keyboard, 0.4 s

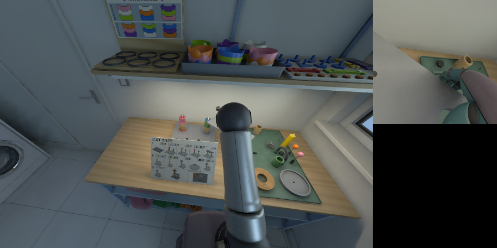R 311 652 636, -7 100 -5, 70 8 71, 96, tips 16 -23 117, 21 117 118, 4 116 119, -12 117 116, -28 107 101. Base. Camera 861, 0 69 73, 100 0 0

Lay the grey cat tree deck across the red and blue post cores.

> a80 r51 w50 i2 q17 l1 thumb -1 -1 0 index -1 -1 1 middle 1 -1 0
